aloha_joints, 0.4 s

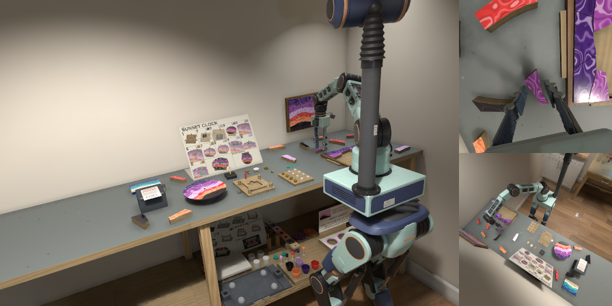R joints 32 63 20 54 -19 66 67, 637 -263 36, 0 1 -100, -99 -14 0, 45. Torso joints 363. Base. Camera -759 875 648, 88 -35 -33, -40 -91 -11
[0.564, 1.102, 0.344, 0.944, -0.326, 1.147, 1.163, 0.33, 0.363, 0.000, 0.000, 0.000]

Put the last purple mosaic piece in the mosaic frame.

[0.564, 1.100, 0.343, 0.948, -0.326, 1.143, 1.164, 0.04, 0.363, 0.000, 0.000, 0.000]
